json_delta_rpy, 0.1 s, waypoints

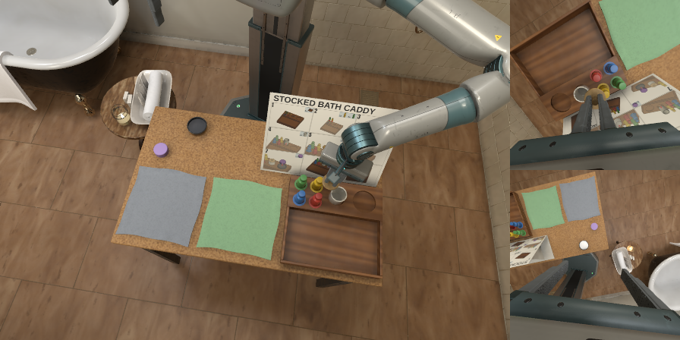R 390 -175 1302, 0 0 -100, 0 -100 0, 128. L 404 444 961, 0 -1 -100, 1 -100 1, 14. Base. Camera 824 390 1858, -34 -17 -92, -49 87 2

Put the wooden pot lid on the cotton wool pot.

{"right": {"position": {"x": 0.3, "y": -0.4, "z": -0.2}}, "left": {"position": {"x": -4.7, "y": 45.4, "z": -34.0}, "rotation": {"roll": 0.2, "pitch": 0.1, "yaw": -0.2}, "grip": 0.00}, "base": {"forward": 0.5, "left": 0.5, "turn_left": 0.0}}
